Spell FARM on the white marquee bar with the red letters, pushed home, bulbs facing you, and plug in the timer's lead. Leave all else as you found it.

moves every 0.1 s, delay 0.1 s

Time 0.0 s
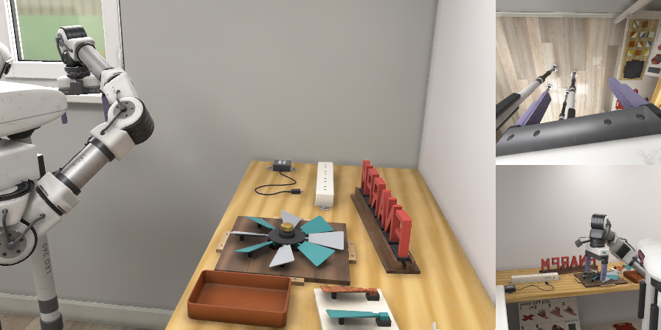C518 R386577593504600505600495506110e432562529

hold
R500499500
R500495500e500494500
R500489500e500488500
R500483500e500483500
R500479500e499480500
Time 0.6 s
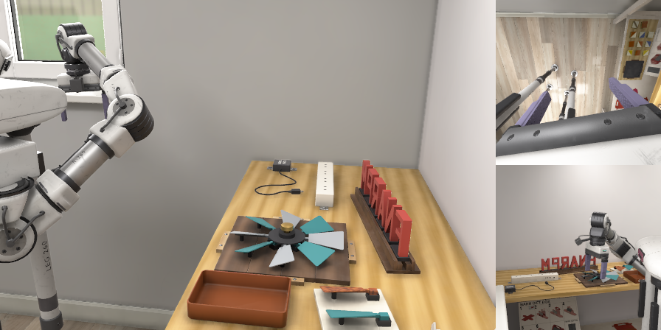C518 R386575593504600505600495506110e432559529

R500475500e498478500
R500476500e498478500
R500479500e499480500
R500482500e500481500
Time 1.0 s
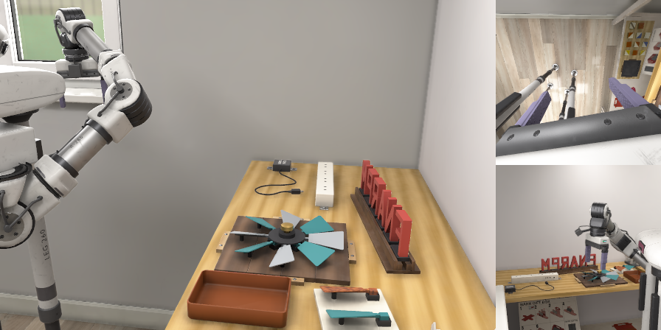C518 R386565593504600505600495506110e431550529

R500481500e500481500
R500481500e500481500
R499482500e501482501
R500481500e501480500
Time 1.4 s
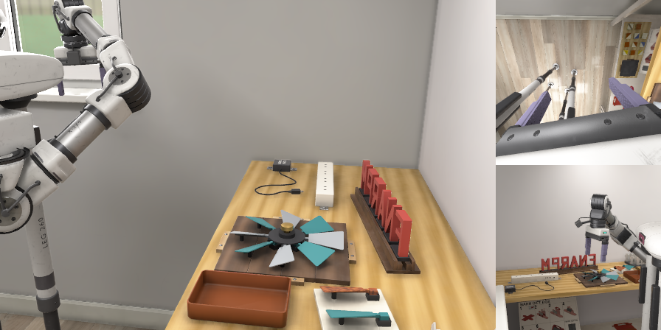C518 R386556593504600505600495506110e431542529

R500479500e500479500
R500479500e500479500
R500479500e500479500
R500480500e500479500
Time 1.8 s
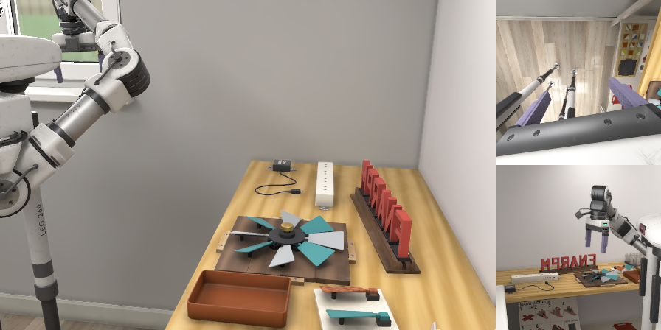C518 R386547593504600505600495506110e431533529

R500480500e500480500
R500480500e500480500
R500480500e500480500
R500480500e500480500
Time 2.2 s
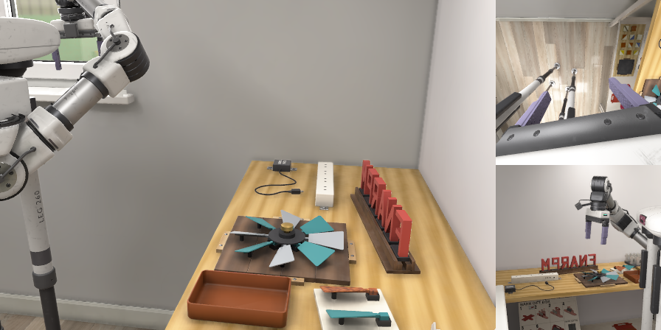C518 R386538593504600505600495506110e431524529

R500481500e500480500
R500482500e501481500
R500485500e502482500
R500491500e502488500
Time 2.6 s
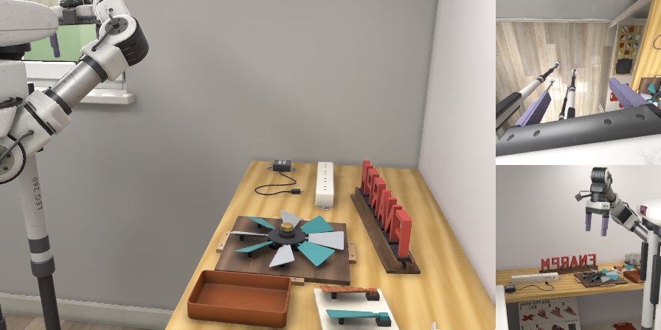C518 R386530593504600505600495506110e431515529

R500497500e501495500
hold
hold
B500501500
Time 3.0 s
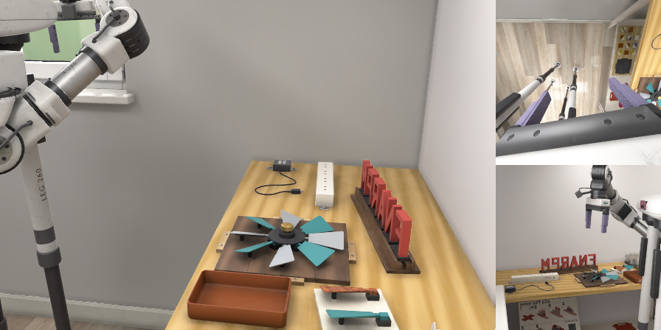C518 R386528593504600505600495506110e432512529

R500499500 B501505500
B503511500
B505518499
B506523499
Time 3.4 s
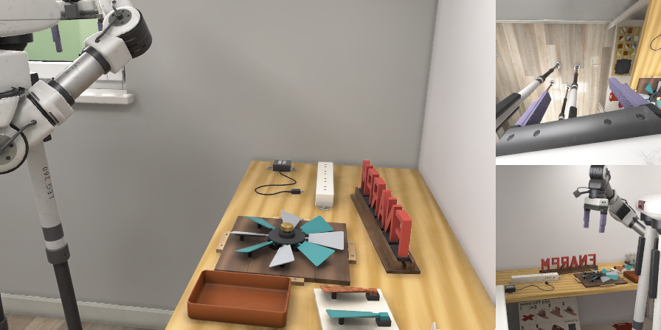C518 R388527595504600505600495506110e434512530

B507528499
B508532499
B509536499
B509538499
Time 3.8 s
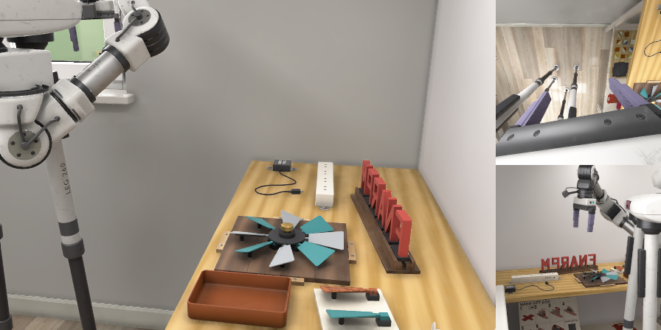C518 R397527605504600505600495505110e442512539

B510540499
B510541499
B510541499
B510540499
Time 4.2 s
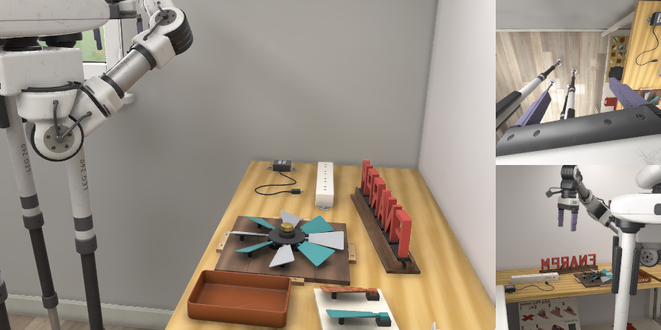C518 R410528618504600505600495505110e455512551

B510539499
B509536499
B508533499
B507529499
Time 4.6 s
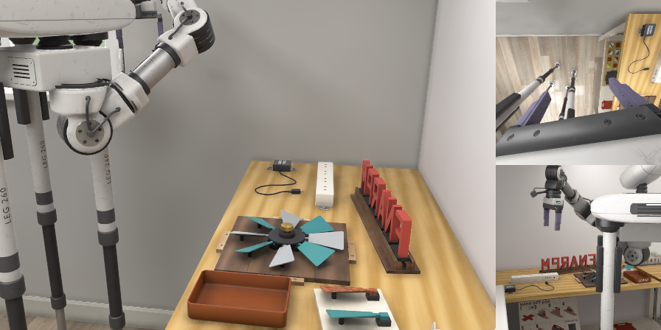C518 R423528630504600505600495505110e467512563

B506525499
B505519499
B504513500
B502508500
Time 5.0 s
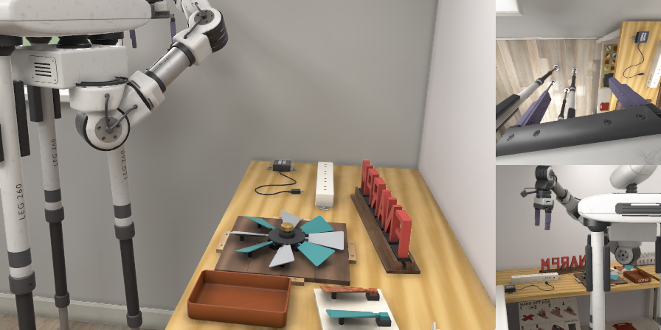C518 R430528637504600505600496504110e475512571

hold
hold
hold
hold
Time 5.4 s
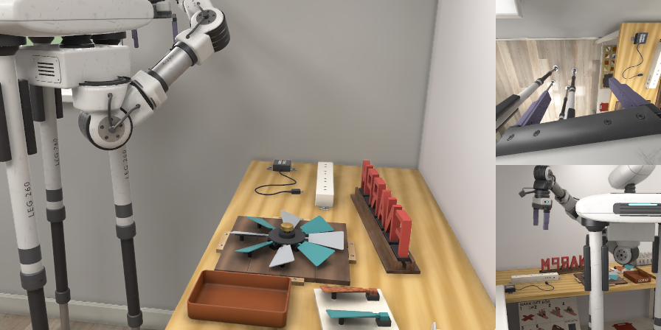C518 R431527638504600505600495504110e477512573

hold
hold
hold
R505502495501503500460
R512505489501507500460
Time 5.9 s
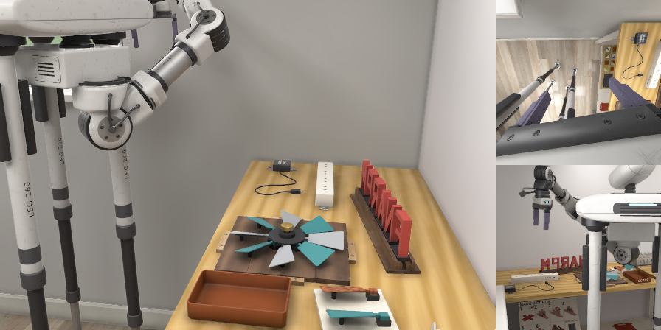C518 R431527638504600505600495504110e476512573

R523510480502513500460
R532514471504519500500
R540517464505523500460e531511449
R544518460505525500460e529514443
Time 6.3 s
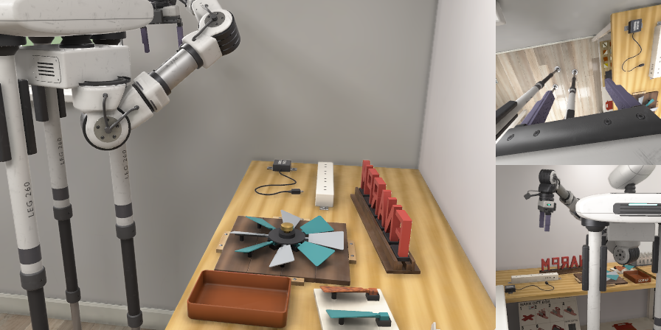C518 R440532629506600508599495485088e485513560

R546519458505526499470e523514440
R546519458505527498500e517514438
R546519458504527497500e512514439
R546519458504526497500e507516441
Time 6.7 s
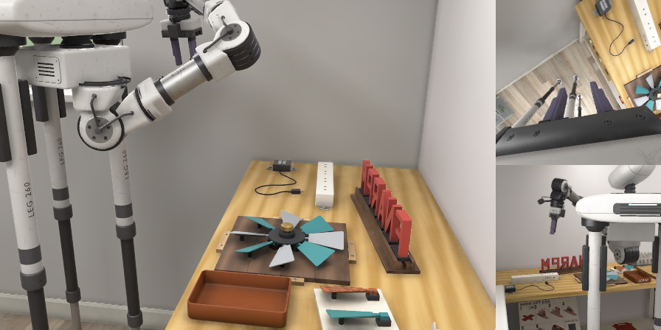C518 R459540611512598513585497448044e495520534

R547519458503526497500e502517442
R547519457503527496500e491508437
R547519457503527496500e482500436
R546519456503527495500e481505444
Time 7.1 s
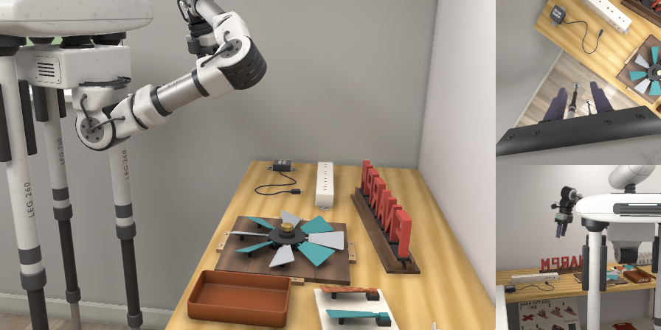C518 R480548592521597512558497418044e495526507

R547519456502526495500e484512454
R547519456501526495500e484513459
R546519456501527495500e483511464
R546518456501527494500e480506468
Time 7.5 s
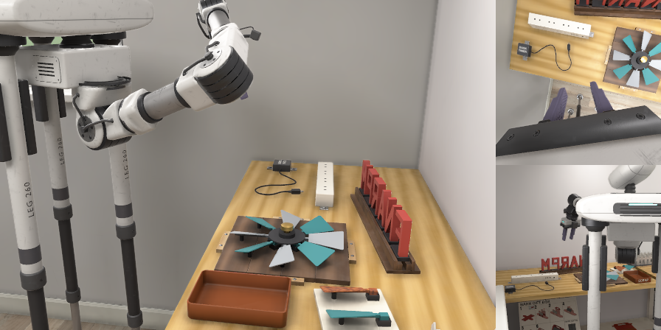C518 R500557572532595505521498402044e488530485

R546518455500527494500e474493471
R546519455499527494500e476490477
R546518455499526494500e484497484
R546519455498526494500e491502490
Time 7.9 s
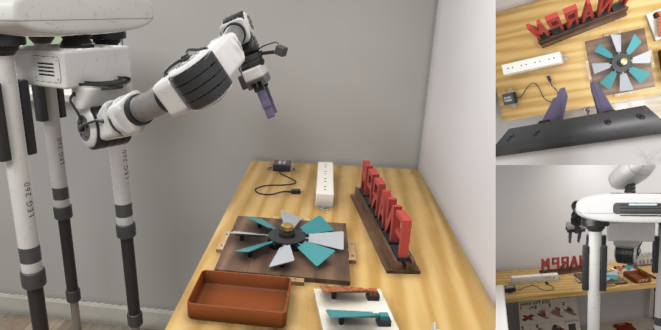C518 R519565552538592490479498402044e478530472

R545519454498527495500e496503495
R545518455498527495500e501503499
R545518455497527495500e505503503
R545519455496526495500e509505507
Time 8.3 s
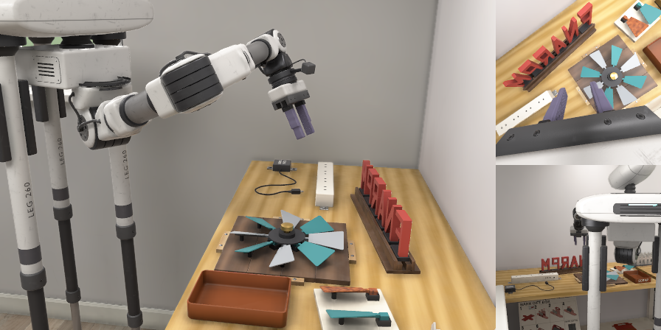C518 R539574532537589472442499418044e475531469

R544518455495526495500e513507510
R543518456495527496500
R543518456495527496500
R543518456495526497500
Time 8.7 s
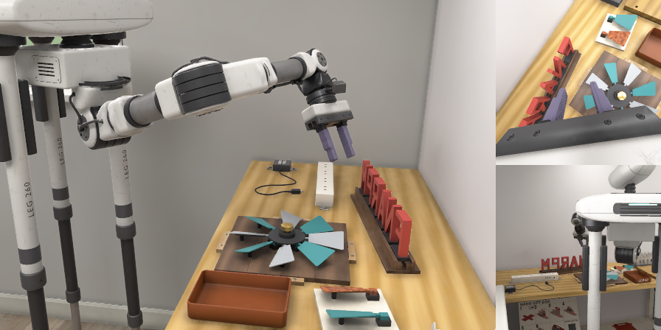C518 R557582511527584453415499448044e481534473

R543518457495526497500
R541518459495526498500
R534515466495521498500
R527511475496516499500
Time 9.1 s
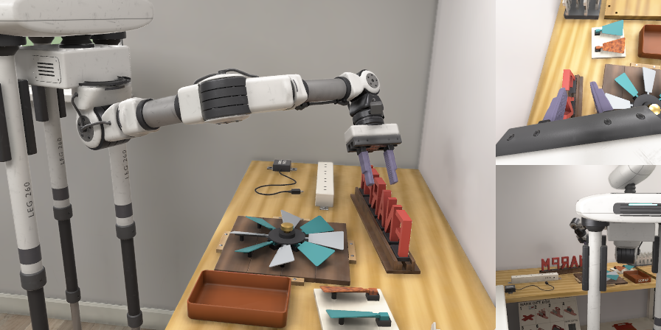C518 R575590491508580440401499486044e491541484

R517506485497511499500
R510503493498505499500
hold
R502500501500500500500
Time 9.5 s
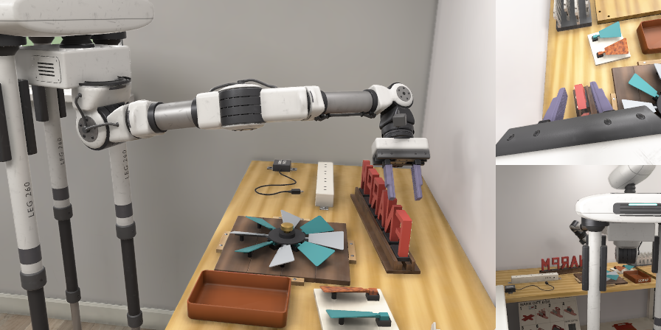C518 R583594483498577436400500503044e498547494

hold
hold
hold
hold
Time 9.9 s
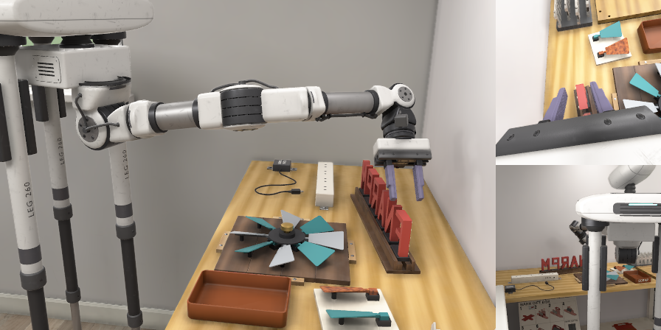C518 R583594483498577436400500504044e498547495

R500504498
R501511497
R501521495
R501529495499501500500
R500530496
